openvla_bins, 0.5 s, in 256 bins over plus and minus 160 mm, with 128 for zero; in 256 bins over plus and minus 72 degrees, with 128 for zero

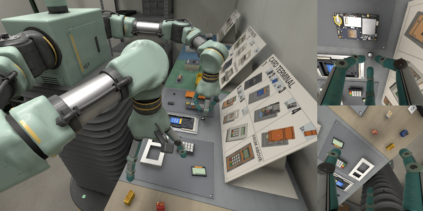R -18 122 424, 3 80 60, -100 -3 9, 142, tips 0 -82 147, 71 41 147, -71 41 147. L 198 20 696, 3 80 59, 95 -21 24, 27, tips 0 22 147, 19 -11 146, -19 -11 147. Base. Camera 486, -3 -80 -60

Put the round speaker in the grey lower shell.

128 128 128 128 128 128 255 128 128 128 128 128 128 128 128 128 129 144 140 128 135 133 50 128 128 128 128 128 128 128 128 128 128 128 128
